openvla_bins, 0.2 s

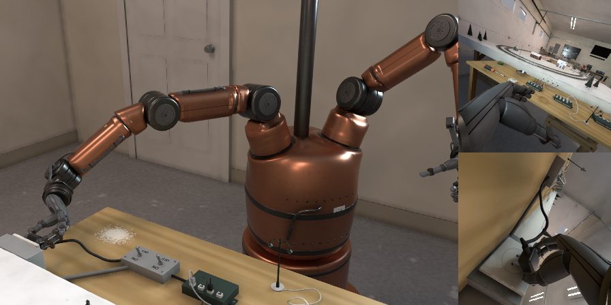R -418 191 962, -46 59 -66, 85 10 -51, 32, tips 5 19 105, 19 64 104, 4 62 106, -15 122 82. L 479 67 1011, -90 42 -12, -27 -32 91, 81, tips 13 10 103, 18 -89 104, 3 -89 105, -11 -90 102. Camera 1358, 0 -93 -36

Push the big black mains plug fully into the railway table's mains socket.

128 130 129 121 126 132 53 128 128 128 128 128 128 128 128 128 128 128 128 128 128 128 128 128 128 255 128 128 128 128 128 128 128 128 128 128 128 128
